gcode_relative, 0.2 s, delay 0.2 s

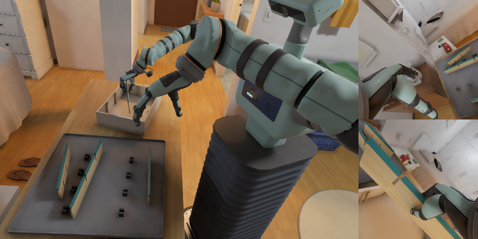R 443 -469 167, 0 0 -100, 98 -19 0, 0, tips 13 32 104, 17 44 106, 4 45 106. L 497 117 443, 0 0 -100, -100 0 0, 81, tips 13 10 103, 18 -89 104, 3 -90 105. Base. Camera 650 510 749, -37 -71 -59, -92 38 12

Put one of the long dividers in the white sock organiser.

T1 G91 G1 X-5.0 Y-19.0 Z-13.0 A0.0 B-0.3 C-7.6 S0.5
